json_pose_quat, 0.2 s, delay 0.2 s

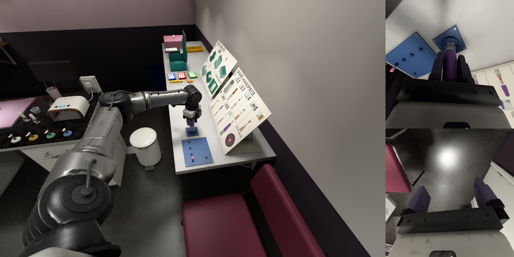R 443 -438 21, 0 0 -100, 0 -100 0, 94. L 451 627 82, -1 0 -100, 83 56 -1, 27. Base. Head 65 46. Camera 194 73 662, 30 63 -72, 91 -43 0
{"right": {"position": [0.443, -0.438, 0.021], "rotation": [0.000, 1.000, 0.000, 0.000], "gripper": 0.094}, "left": {"position": [0.451, 0.627, 0.082], "rotation": [0.001, -0.468, -0.884, 0.003], "gripper": 0.027}, "base": [0.000, 0.000, 0.000], "head": [1.132, 0.803]}

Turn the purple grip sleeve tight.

{"left": {"rotation": [0.002, -0.713, -0.702, 0.003], "gripper": 0.000}}
